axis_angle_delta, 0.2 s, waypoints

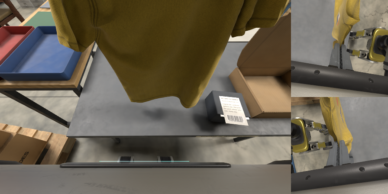R 340 -152 474, 1 47 -88, 100 0 1, 3. L 340 95 475, 0 -47 -88, -100 0 0, 2. Base. Head 0 58. Camera 109 0 467, 53 0 -85, 0 -100 0

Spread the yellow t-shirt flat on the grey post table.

right position: -0.5 0.0 0.6; rotation: 0.01 0.96 0.28 0.1; gripper: 0.1
left position: -0.5 0.0 0.6; rotation: 0.26 0.97 -0.05 0.1; gripper: 0.1
base: 0.0 0.0 0.0
head: 0.0 -0.2
